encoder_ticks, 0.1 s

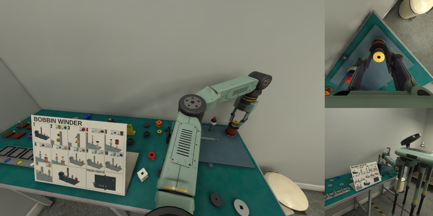R joints 2 104 88 60 79 98 -17, 765 -348 124, -1 0 -100, -72 -69 0, 38. Torso joints 608. Base. Camera 243 12 554, 80 11 -58, 14 -99 0
2072,3228,3054,2729,2942,3167,1860,38,608,0,0,2048

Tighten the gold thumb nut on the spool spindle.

2070,3231,3059,2732,2939,3163,1757,27,608,0,0,2048
